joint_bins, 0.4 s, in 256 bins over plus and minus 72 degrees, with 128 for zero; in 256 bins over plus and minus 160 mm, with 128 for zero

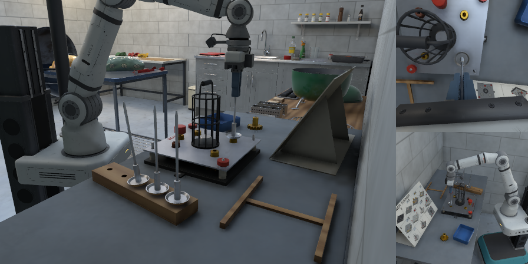R joints 7 19 86 0 74 9, 591 -67 192, 0 0 -100, 28 96 0, 6. Torso joints 377. Base. Camera 565 -950 356, -9 94 -31, 99 10 1

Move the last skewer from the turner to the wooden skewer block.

128 127 125 128 131 128 1 128 128 128 128
